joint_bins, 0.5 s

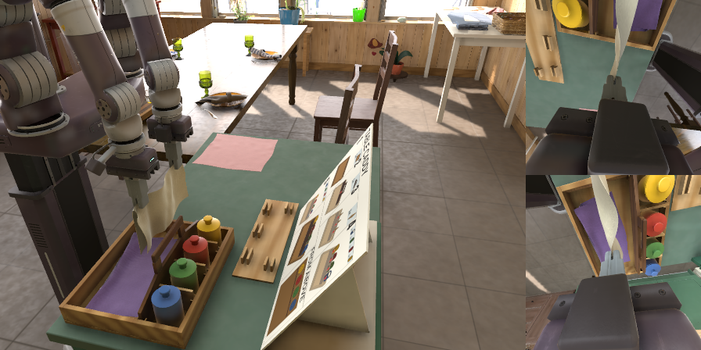R joints 17 2 48 107 1 22 -105, 335 -271 1050, 0 1 -100, 100 -4 0, 2. L joints -46 35 13 101 0 30 -46, 342 -100 1049, 0 0 -100, -100 3 0, 2. Torso joints 857. Base. Camera 760 -899 1538, -20 83 -52, 97 22 -2

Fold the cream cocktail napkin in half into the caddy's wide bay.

172 149 119 104 129 140 83 0 107 163 113 77 127 159 150 0 128 128 128 128
